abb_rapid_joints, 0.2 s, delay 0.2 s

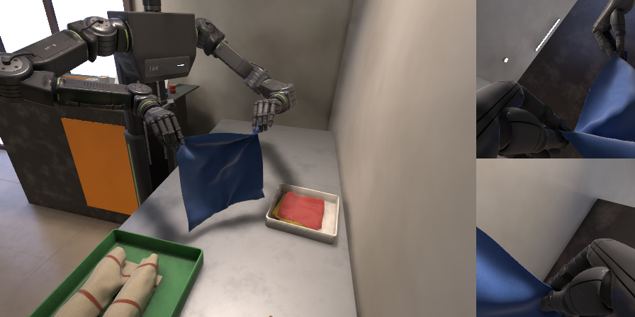R joints 57 67 -86 133 163 71 -74, 516 -232 1092, 64 4 -77, 76 -21 62, 0, tips 13 37 105, 19 45 106, 2 39 105, -10 38 102, -23 39 91. L joints 51 23 -52 74 125 -40 -91, 610 -31 1105, 37 -67 -64, 3 70 -71, 0, tips 12 -42 104, 20 -45 106, 2 -40 106, -10 -38 102, -23 -39 92. Torso joints 851. Base. Camera 1053 -570 1383, -61 63 -48, 71 70 3
T_ROB_R: MoveAbsJ [57.0,67.3,-85.9,132.7,163.4,71.2,-73.8], vmax, fine, tool0;
T_ROB_R: g_MoveTo 0.0;
T_ROB_R: Set_thumb [12.9,36.9,105.2];
T_ROB_R: Set_index [18.6,44.7,106.3];
T_ROB_R: Set_middle [2.0,38.9,105.4];
T_ROB_R: Set_ring [-10.3,37.8,102.2];
T_ROB_R: Set_little [-23.3,39.5,91.3];
T_ROB_L: MoveAbsJ [51.1,23.3,-51.9,73.5,125.0,-39.7,-90.6], vmax, fine, tool0;
T_ROB_L: g_MoveTo 0.0;
T_ROB_L: Set_thumb [11.6,-41.9,103.9];
T_ROB_L: Set_index [20.5,-44.8,106.4];
T_ROB_L: Set_middle [1.5,-40.5,106.3];
T_ROB_L: Set_ring [-10.2,-38.5,102.0];
T_ROB_L: Set_little [-22.7,-39.4,92.0];
Set_torso [850.6];
Set_base [0.0,0.0,0.0];

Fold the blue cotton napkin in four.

T_ROB_R: MoveAbsJ [50.3,62.9,-76.6,130.2,164.1,75.8,-82.6], vmax, fine, tool0;
T_ROB_R: Set_thumb [15.8,64.4,92.1];
T_ROB_R: Set_index [15.2,26.2,97.9];
T_ROB_R: Set_middle [3.9,32.1,101.6];
T_ROB_L: MoveAbsJ [51.5,20.9,-51.3,69.3,123.9,-37.7,-92.6], vmax, fine, tool0;
T_ROB_L: Set_thumb [15.9,-64.8,91.8];
T_ROB_L: Set_index [15.9,-27.0,98.7];
T_ROB_L: Set_middle [4.6,-31.3,101.1];
Set_base [0.0,0.1,0.0];
